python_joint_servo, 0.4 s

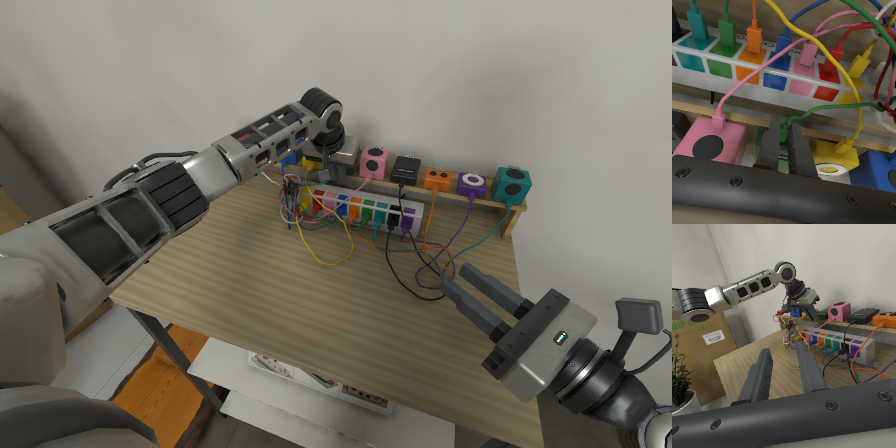R joints 46 56 -81 129 114 13 121, 384 -10 209, 48 88 0, 88 -48 0, 29. L joints 65 30 -52 60 46 -73 27, 668 287 124, 47 5 -88, -11 99 0, 11. Torso joints 466. Base. Head 25 42. Camera 117 35 506, 67 31 -67, 42 -91 0
right.servo_j([0.805, 0.985, -1.417, 2.246, 1.983, 0.230, 2.108])
right.gripper.move(0.029)
left.servo_j([1.127, 0.528, -0.914, 1.046, 0.808, -1.272, 0.480])
left.gripper.move(0.011)
torso.move(0.466)
base.move(0.000, 0.000, 0.000)
head.move(0.435, 0.734)

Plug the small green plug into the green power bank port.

right.servo_j([0.805, 0.986, -1.418, 2.247, 1.983, 0.230, 2.107])
left.servo_j([1.129, 0.536, -0.911, 1.067, 0.810, -1.288, 0.486])
left.gripper.move(0.026)
